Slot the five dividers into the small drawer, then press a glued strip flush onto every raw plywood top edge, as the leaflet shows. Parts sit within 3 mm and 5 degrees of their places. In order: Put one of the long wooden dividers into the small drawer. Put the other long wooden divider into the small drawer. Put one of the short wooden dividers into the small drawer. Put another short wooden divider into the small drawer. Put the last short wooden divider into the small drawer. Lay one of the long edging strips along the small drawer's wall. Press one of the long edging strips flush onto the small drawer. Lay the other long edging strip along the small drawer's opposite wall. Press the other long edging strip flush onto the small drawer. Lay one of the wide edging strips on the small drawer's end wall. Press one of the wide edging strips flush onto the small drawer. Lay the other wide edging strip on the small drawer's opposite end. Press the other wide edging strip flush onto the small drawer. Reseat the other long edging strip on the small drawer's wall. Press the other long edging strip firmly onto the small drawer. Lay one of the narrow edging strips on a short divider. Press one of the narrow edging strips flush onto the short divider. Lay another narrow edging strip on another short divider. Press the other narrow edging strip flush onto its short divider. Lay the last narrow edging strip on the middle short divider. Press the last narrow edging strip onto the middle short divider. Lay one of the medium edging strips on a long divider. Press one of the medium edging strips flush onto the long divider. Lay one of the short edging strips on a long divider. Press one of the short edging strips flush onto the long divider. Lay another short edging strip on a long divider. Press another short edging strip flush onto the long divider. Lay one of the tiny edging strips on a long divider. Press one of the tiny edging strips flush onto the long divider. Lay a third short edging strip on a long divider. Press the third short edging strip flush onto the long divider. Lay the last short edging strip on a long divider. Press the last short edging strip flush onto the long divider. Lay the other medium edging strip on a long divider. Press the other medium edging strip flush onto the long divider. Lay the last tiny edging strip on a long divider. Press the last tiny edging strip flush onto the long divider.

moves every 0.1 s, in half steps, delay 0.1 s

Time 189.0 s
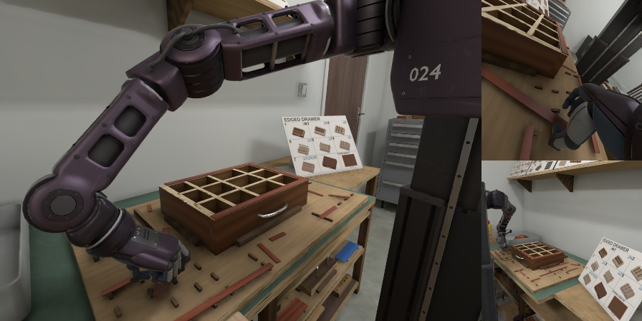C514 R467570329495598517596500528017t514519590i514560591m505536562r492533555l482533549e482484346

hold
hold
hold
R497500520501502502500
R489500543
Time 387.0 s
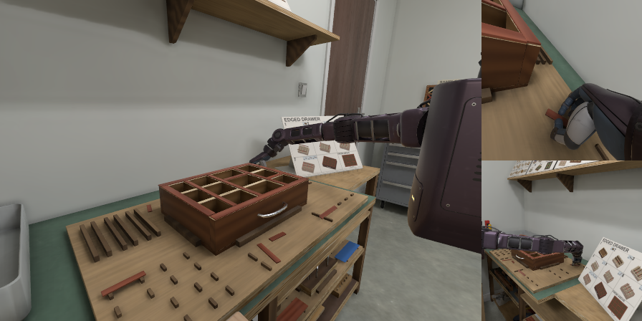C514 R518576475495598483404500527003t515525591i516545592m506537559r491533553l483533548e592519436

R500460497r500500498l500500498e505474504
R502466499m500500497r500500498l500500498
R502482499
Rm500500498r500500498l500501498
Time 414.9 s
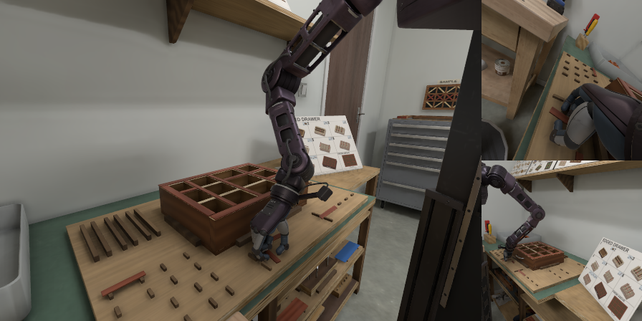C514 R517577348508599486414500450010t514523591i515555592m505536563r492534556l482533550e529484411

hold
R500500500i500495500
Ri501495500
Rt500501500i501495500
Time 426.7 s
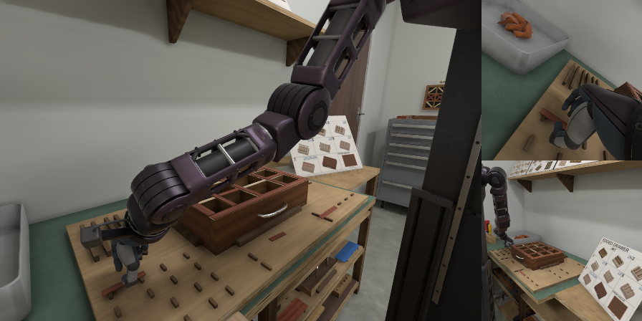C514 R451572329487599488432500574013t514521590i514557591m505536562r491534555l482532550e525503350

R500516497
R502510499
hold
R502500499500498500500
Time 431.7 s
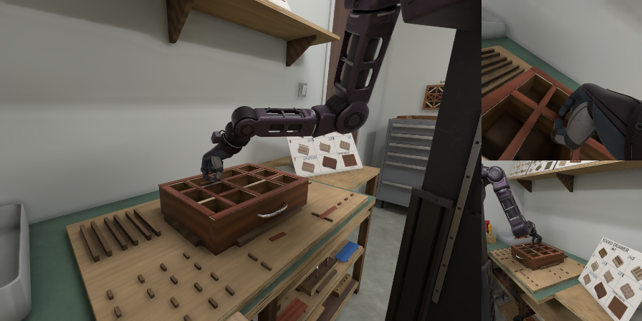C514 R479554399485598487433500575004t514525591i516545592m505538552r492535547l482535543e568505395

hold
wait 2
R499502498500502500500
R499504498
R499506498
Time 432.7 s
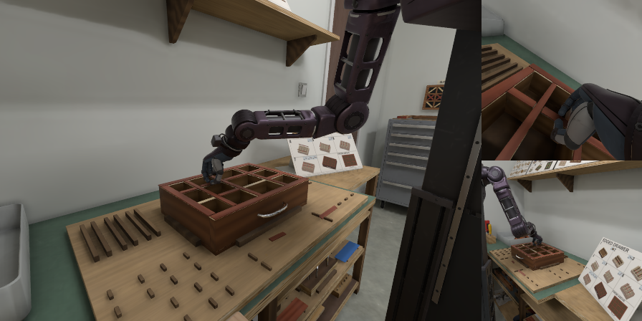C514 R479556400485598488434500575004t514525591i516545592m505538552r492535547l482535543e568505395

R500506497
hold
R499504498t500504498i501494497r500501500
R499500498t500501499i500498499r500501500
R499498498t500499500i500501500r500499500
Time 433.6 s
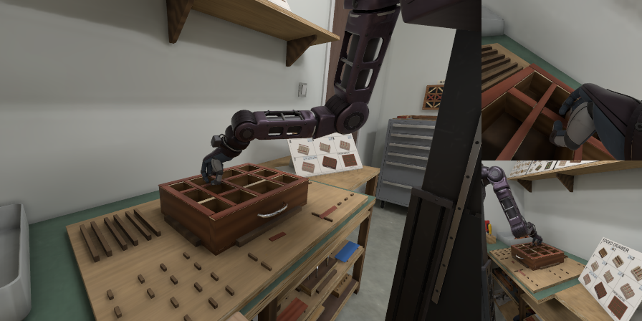C514 R479555399485598488434500575012t514520592i515551592m505538553r492535547l482535543e569505395

R520488483t500501499i499506499m500500505r500499506l501498505
R522496479m500500505l500500503
R516506484t500502500m500500505
R507510493m500499504r500500502l500500501
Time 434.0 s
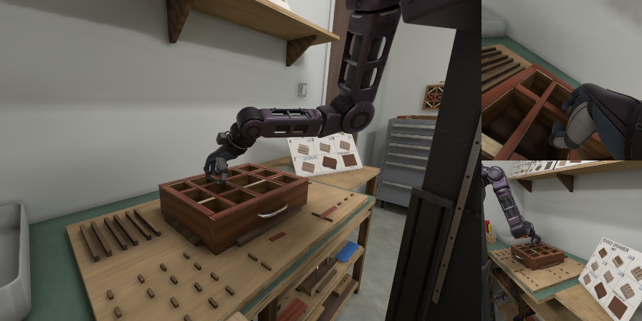C514 R483554396485598488434499575014t514521591i514557592m505537560r492534553l482534548e572505394

R502514499r500500502l501499502
R499514498
R499512498l500500501
R500510497l500500501
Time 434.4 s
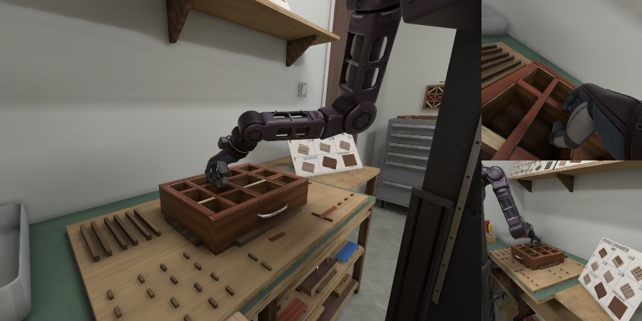C514 R483556396485598488434499575012t514521591i515557590m505536562r492534555l482533550e572505394

hold
R500508497i499501502
Ri499501503
Ri499502503
hold
R500500497i499502504
R500484497i499503504
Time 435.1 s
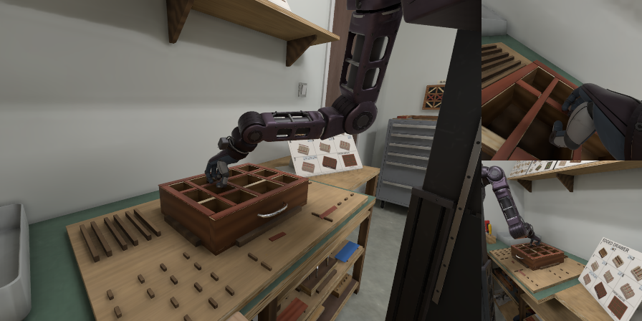C514 R483556396485598488434499575012t514522591i515556590m505536562r492534555l482533550e572505393

R500472497
R499464498i500501500
R500472497i500499498
R500484497
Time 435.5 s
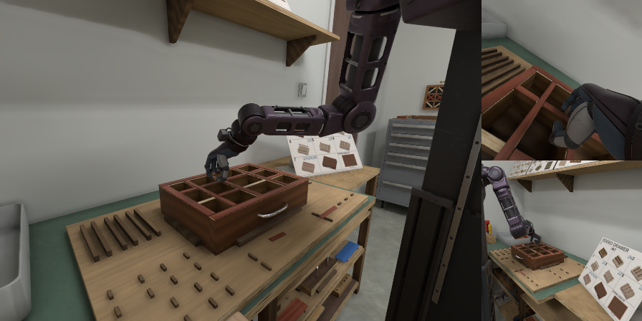C514 R483551396485598488434499575013t514522591i514559593m505536562r492534555l482533550e572505394

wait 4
R499500498
hold
hold
R499500498t503501501i500502501m500500501
Rt521512502i499517506m499499513r500499504l500500501
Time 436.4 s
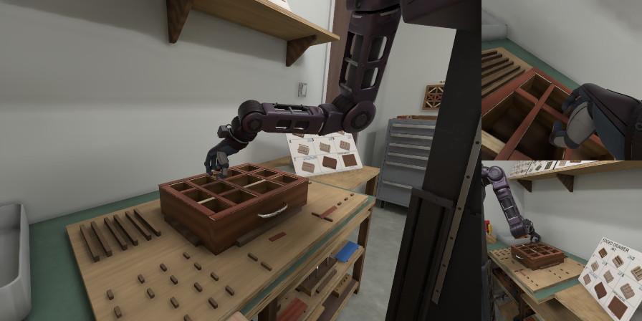C514 R483550396485598488434500575013t514522591i514558592m505536562r492534555l482533550e572505395

Rt536528496i501538505m498524538r498507529l499500513
Rt538542484i505553492m498568538r495542545l494518533
Rt520549473i507542487m499586513r492579528l486554530
Rt498543473i508525485m500566489r493580498l485567509
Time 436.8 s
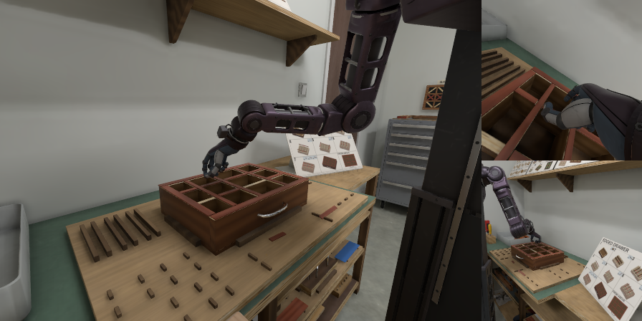C514 R483550396485598488434500575019t549545589i514594598m504558601r490540585l482534565e572505395

Rt491526483m501529484r499551481l489549492
Rt493510494i503502498m500507495r501515490l497520489
Rt497497505i502494506m500480512r502497503l500503498
Rt493490512i502487511m500433510r503459518l502481510
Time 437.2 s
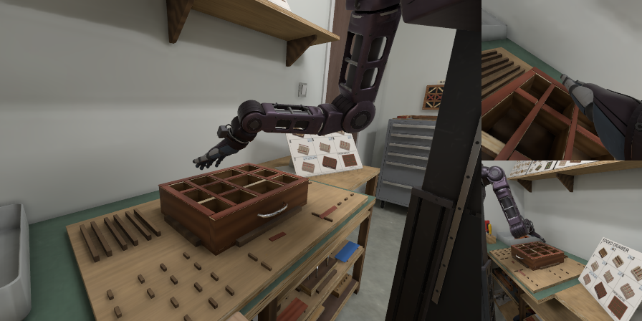C514 R483550396485598488434500575023t551586563i522619583m504623591r485619584l467598576e572505395

Rt486485515i501477516m501414476r505422499l510445505
Rt481485511i501483511m501435453r506422461l514435478
Rt485490505i501489506m501474456r505453451l510455461
Rt490494501i500494503m500497480l506485466
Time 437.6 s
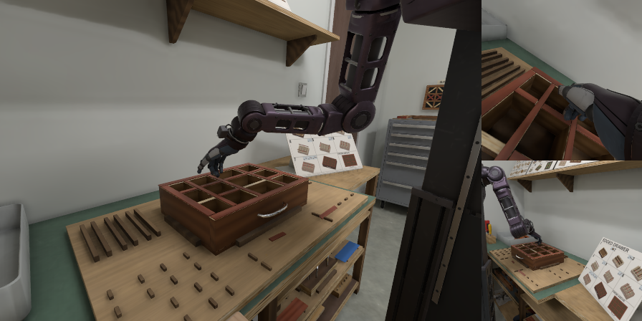C514 R483550396485598488434500575000t534570579i524597600m504534568r492533573l477536572e572505395

Rt496498500i500496502m500500494l503499486
Rt499498501m500501496r500501495l501501495
Rt500499500r500501496l500501497 B498504500
Rr500501497 B492514500
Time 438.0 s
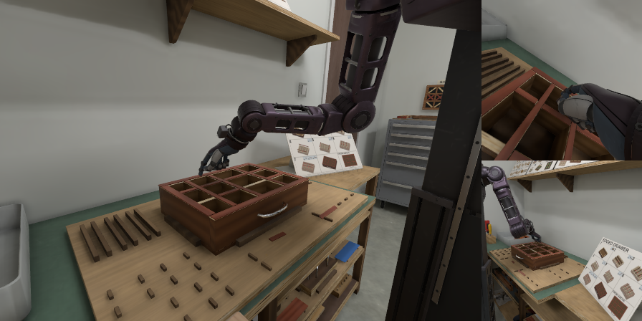C514 R483550396485598488434500575000t528567579i524593602m504534555r492531551l482531547e572505395

Rt500499500m500500499 B484528500
B477540499
B474546499
B475545499
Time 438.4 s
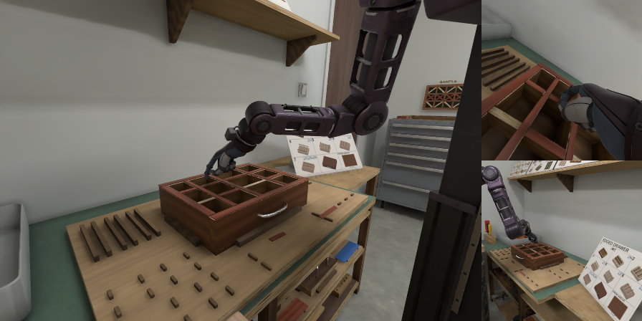C514 R492550386485598488434500575000t528566579i524593602m505534554r492531549l481532546e584505382

B479537500
B486524500
hold
hold
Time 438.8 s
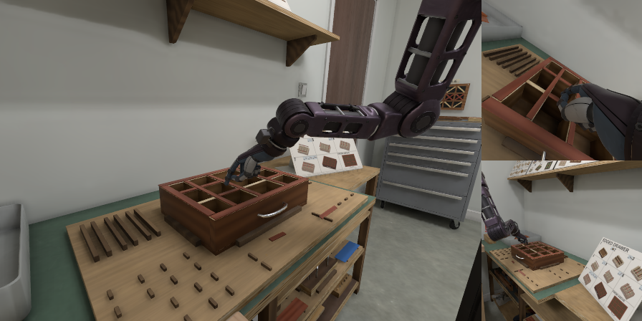C514 R503549374485598488434499575000t528565579i524593602m505534554r492531549l481532546e592505374

hold
hold
hold
hold
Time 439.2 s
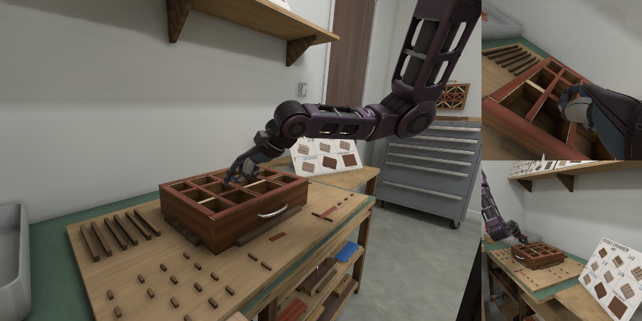C514 R502550376485598487434500575000t528565579i524593602m505534554r492531549l481532546e592505374

hold
hold
hold
hold
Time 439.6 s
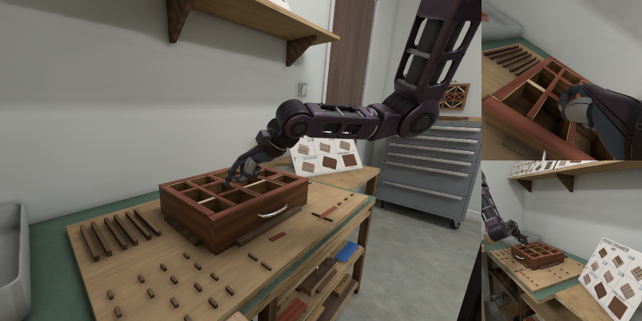C514 R503550375485598488434500575000t528565579i524593602m505534554r492531549l481532546e592505374

R515496490502500499500
R534492478504500495500
R559494463507498493500
R578496452510498490500
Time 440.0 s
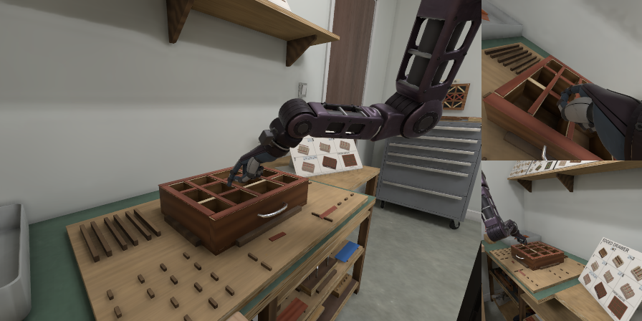C514 R507549373487599489434500575000t528565579i524593602m505534554r492531549l481532546e597505372

R595498444512496486500
R602504440512496486500
R593530444511498487500
R574556455509500489500
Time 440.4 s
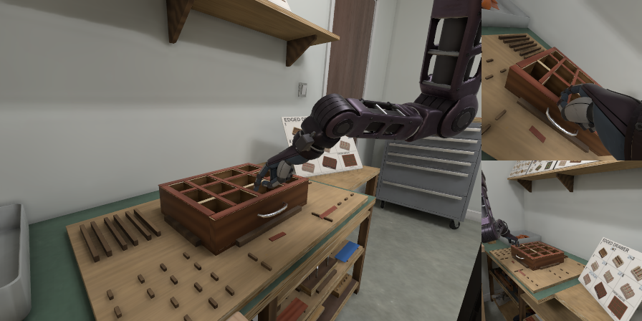C514 R523549363495600496432499574000t528565579i524593602m505534554r492531549l481532546e608504366

R542574473
R515574490
R500562497e488504504
R499546498e481502518
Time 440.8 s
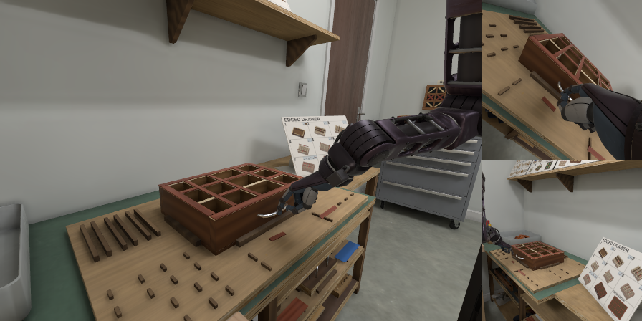C514 R534562358500600500432500574000t528565579i524593602m505534554r492531549l481532546e614503359

R499524498e487500519
R499508498500498500500e494500509
hold
hold
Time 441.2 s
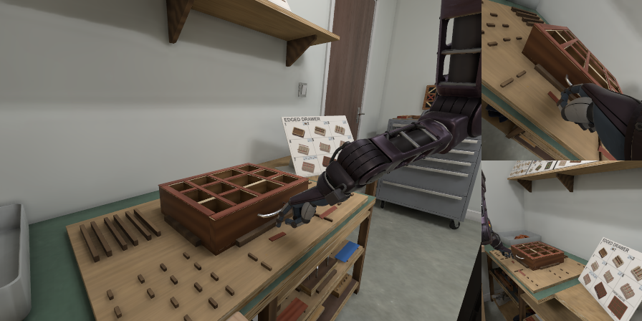C514 R534568358500600500432500573000t528565579i524593602m505534554r492531549l481532546e612503362

hold
R499512498e493502505
R497522500e486502512
R497528500e483502514
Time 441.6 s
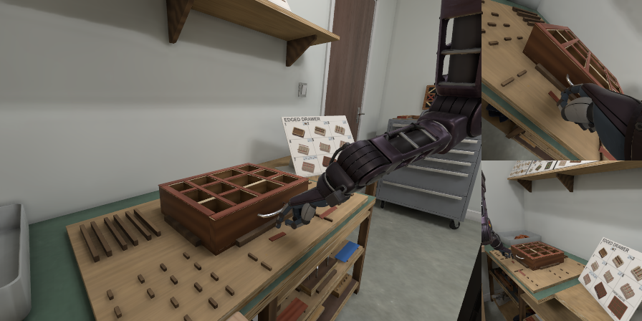C514 R534570358500600500432500573000t528565579i524593602m505534554r492531549l481532546e610504363

R497524500e485502513
R499518498
R500510497
R507504495
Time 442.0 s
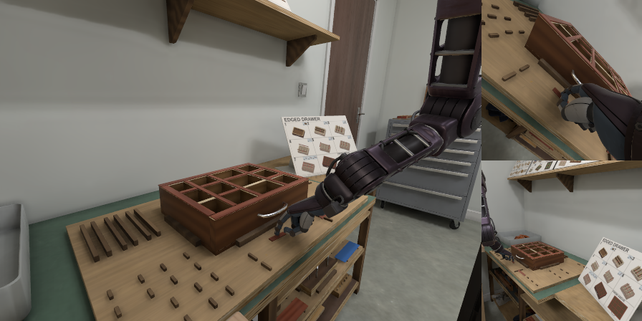C514 R533574358500600500432500573000t528565579i524593602m505534554r492531549l481532546e609504364

R511502495
R514500492
R514500492
R514500492
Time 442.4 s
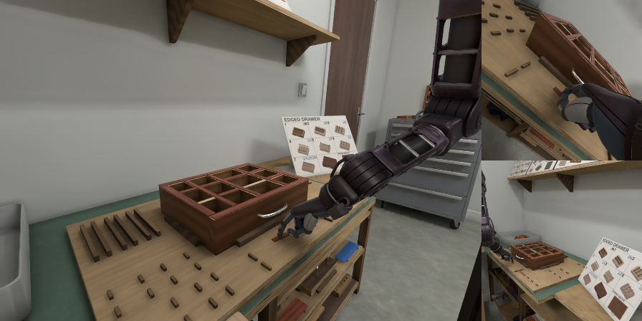C514 R536574357499600500432500573000t528565579i525593602m505534554r492531549l481532546e610504364

R514500492i499498501
R514500492e506494505
R514502492e504494512
R514502495
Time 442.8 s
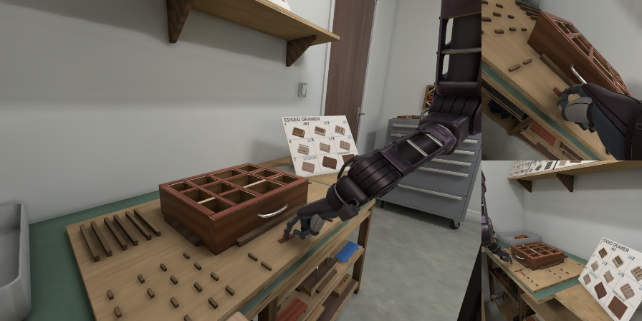C514 R539574356499600500432500573000t528565579i524592602m505534554r492531549l481532546e612503363

R515502494i500499500
R514500492
R516500491
R514500492
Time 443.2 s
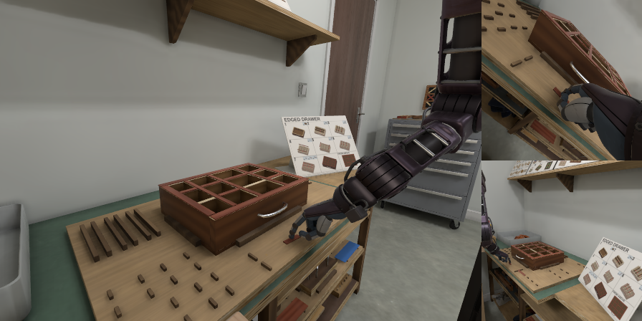C514 R542574355499600500432499573000t528565579i524592602m505534554r492531549l481532546e614502364

R513502494
R507502495
R502500496
R500498497
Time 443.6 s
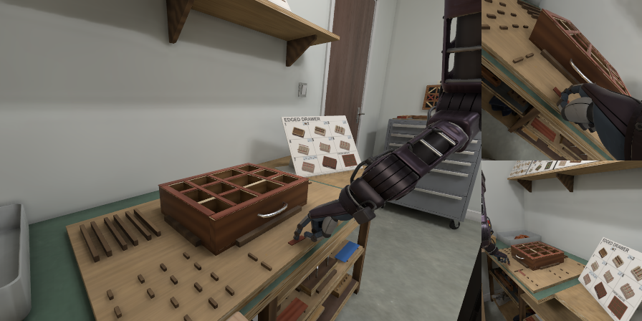C514 R544574354499600500432499573000t528565579i524592602m505534554r492531549l481532546e616501363

R499492498
R501480502
R507468507
R524474527i500501500
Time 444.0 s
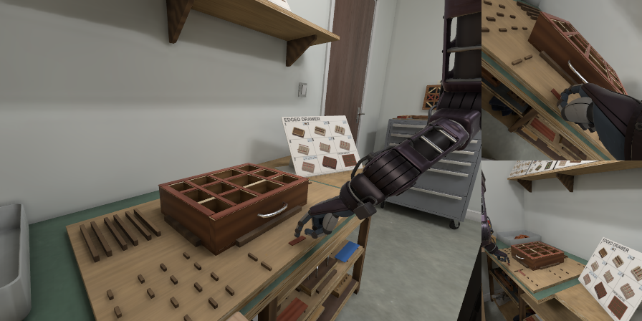C514 R544571354500600500432500573000t528565579i524592602m505534554r492531549l481532546e617500364

R542486549e533462543
R554496562e535454549
R555500564
R555500564
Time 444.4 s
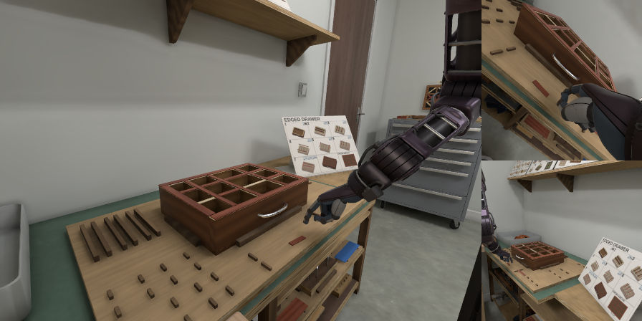C514 R553569364500600500432500573000t528565579i524593602m505534554r492531549l481532546e623494371

R555500559
R544500548
R532500534
R516500518
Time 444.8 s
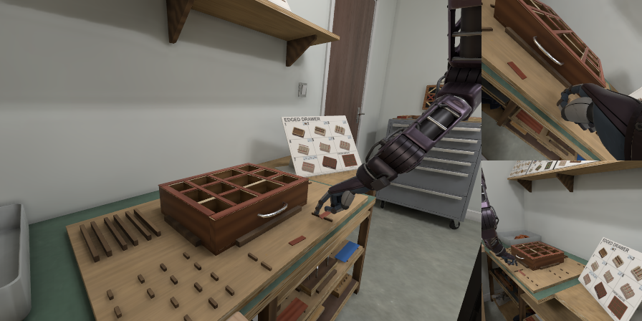C514 R564569376499600500432500573000t528565579i524593602m505534554r492531549l481532546e630483378

R505500507
hold
hold
hold
R500512497e494504502
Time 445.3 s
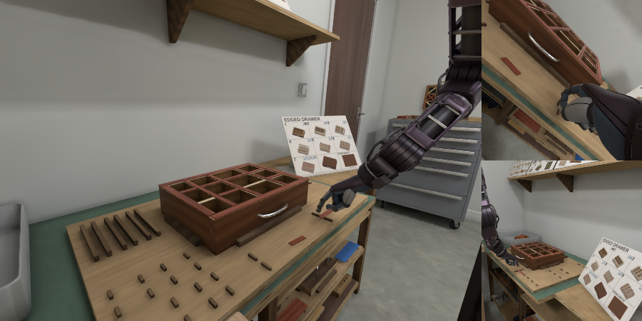C514 R564569377500600500432500573000t528565579i524593602m505534554r492531549l481532546e631482378

R503522498
R507522503
R509514506
R511506509
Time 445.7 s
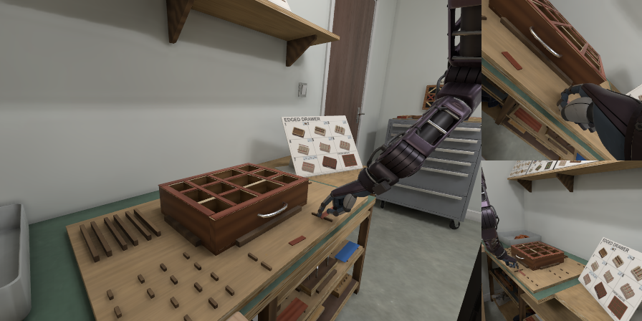C514 R566572378500600500432500573000t528565579i524593602m505534554r492531549l481532546e630484377

R511502509
R510500510
R509500509
hold
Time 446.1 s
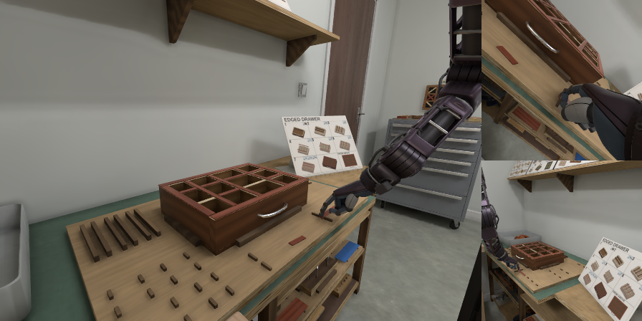C514 R568573380499600500432500573000t528565579i524593602m505534554r492531549l481532546e631482378

R501498502
R501486504
R500472510
R502466516
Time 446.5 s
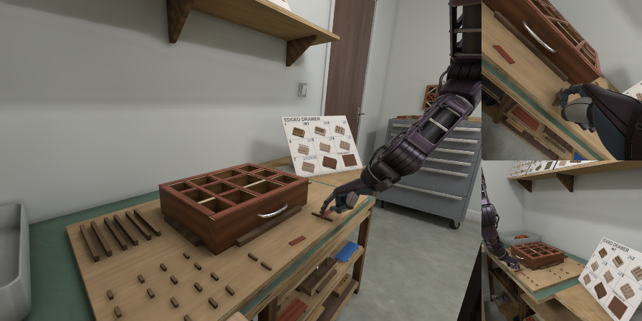C514 R569571381500600500432500573000t528565579i524593602m505534554r492531549l481532546e631481378

R504470519
R502482513
hold
R499498498
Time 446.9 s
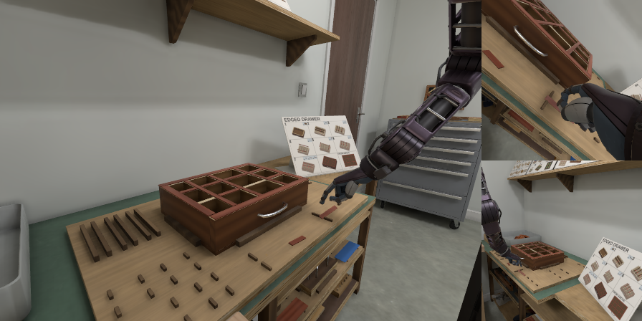C514 R569566384500600500432500573000t528565579i524593602m505534554r492531549l481532546e633476382

hold
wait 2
R491506484
R484514470e489524491
R477522460
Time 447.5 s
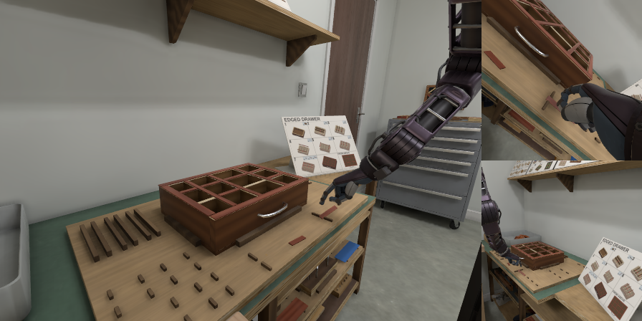C514 R568567383500600500432500573000t528565579i524593602m505534554r492531549l481532546e633477382

R478526462502500499500
R486528473
R496526488
R498516497
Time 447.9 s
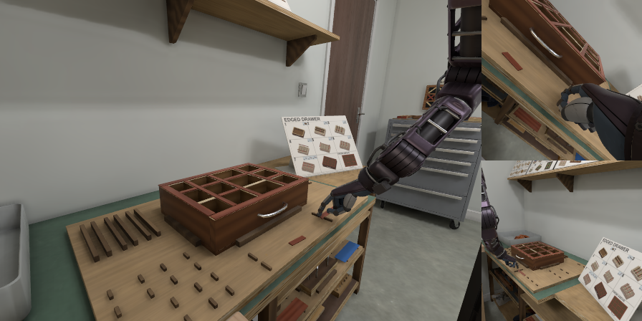C514 R565573377500600500432500573000t528565579i524593602m505534554r492531549l481532546e629485377

hold
R501500502
R506498505
R507498507
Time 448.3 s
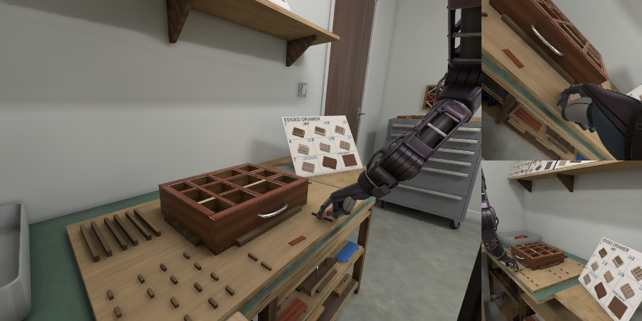C514 R566573378500600500432500573000t528565579i524593602m505534554r492531549l481532546e629485377

R509500506
R509500506
R507500507
R507498507
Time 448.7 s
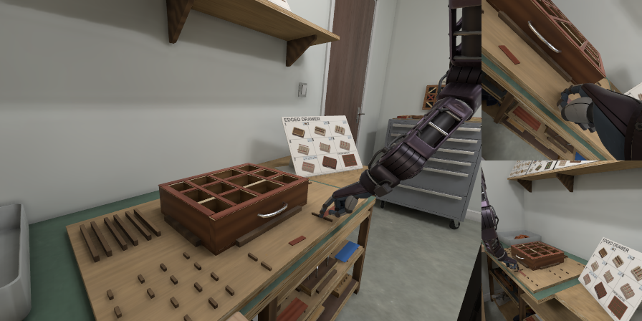C514 R567573379500600500432500573000t528565579i524593602m505534554r492531549l481532546e630484377

R507498507
hold
hold
hold
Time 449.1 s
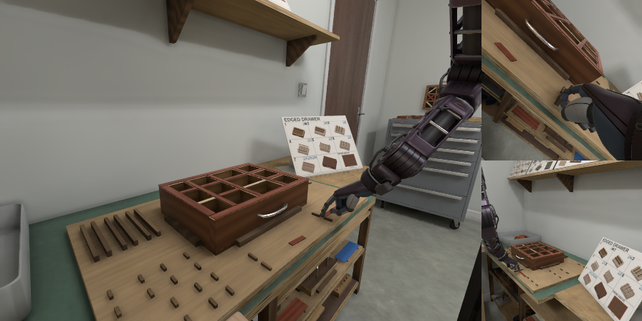C514 R569573380500600500432500573000t528565579i524593602m505534554r492531549l481532546e631482378

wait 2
R499490498
R499478498
R499474498
R498478497e502484513
R499486498
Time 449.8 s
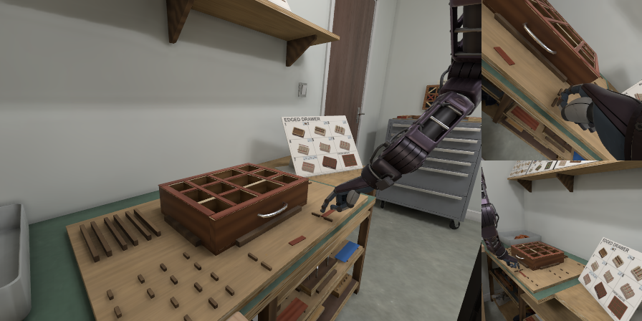C514 R569570380500600500432500573000t528565579i524593602m505534554r492531549l481532546e632480379

hold
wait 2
Rt500499502
Rt499487513i497499501m500500501
Rt494463525i493498501m500501504r500501502l501500501
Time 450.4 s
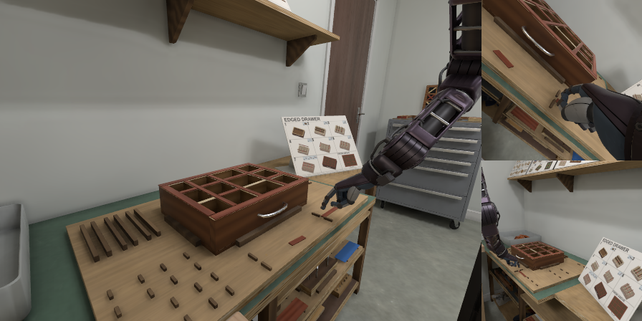C514 R569568380500600500432500573000t528565580i524593602m505534554r492531549l481532546e632479380

Rt490441524i492497502m501502506r500501504l501500502
Rt489439512i494497501m501501505r500502505l501501503
Rt490462502i495498501m500502505r500501503l500500502
Rt493478496l500500501
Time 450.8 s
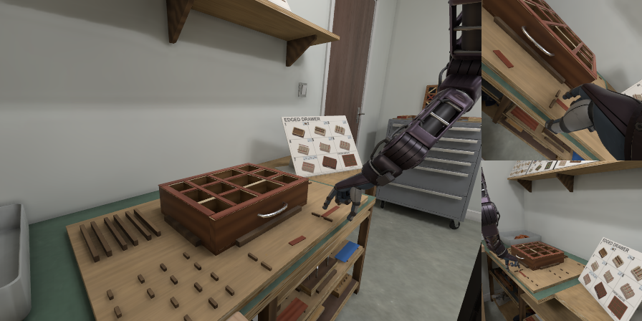C514 R569568380500600500432500573037t519513607i516590604m505535559r492532553l482532548e632479380

Rt496489497r500500501l500500501
hold
Rr500501501
R497500507497500502500t500507500i499492501l500501501
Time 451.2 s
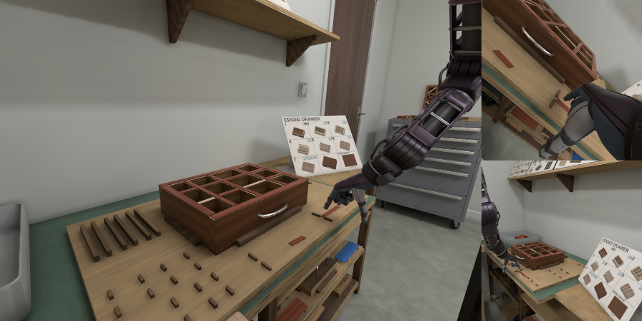C514 R569568380500600500432500573060t513491603i513589604m505536562r492533555l482532549e632479380

R492500523495500506500t501513496i500488497
R488502545490500510500t500516489i500485490
R484504563486500515500t500513488i501488487
R484508563484500516500t500511490i500490490
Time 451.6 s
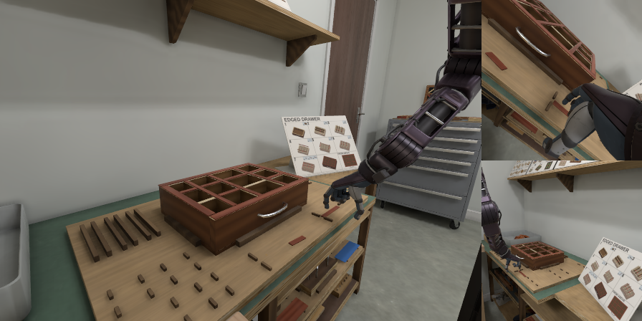C514 R567569385496600497432500573041t513503600i513575601m505537562r492534555l482533550e631477382

R486514546488500511500t501511496i501490496
R491514526493500507500t501510498i501490499
Rt500504500i500495500
Rt500501500i501495500
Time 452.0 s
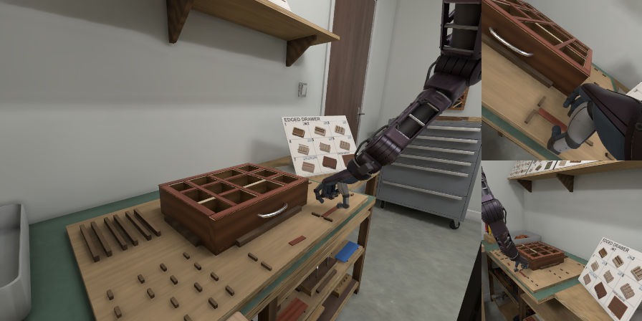C514 R564571395487598487432500573019t514517591i514561592m505537562r492534555l482533550e630477385

hold
R499500498t500501500
Rt500503500i500499500
Rt500501500i500499500
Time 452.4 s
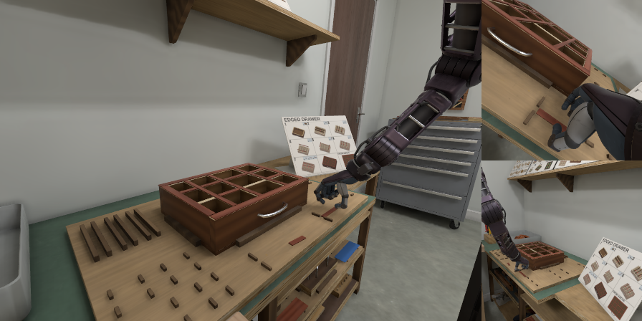C514 R565571395487598488432500573016t514518591i515558592m505537562r492534555l482533550e630477385

Rt500502499i500496499m500500499r500500499l501500499
Rt501502500i499500500m501500500r500500501l501500500
R500502497i500501500
R500510497500502500500m500500501r500500501
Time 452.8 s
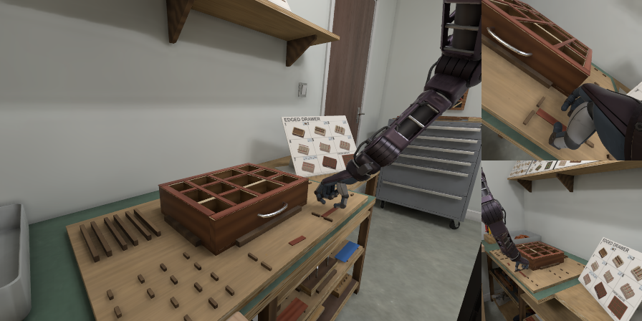C514 R564571395487598488432500573013t514520590i514556591m505536562r492534555l482533550e630477385

R502520496e495514493
R501524494
R499522496
R499516498
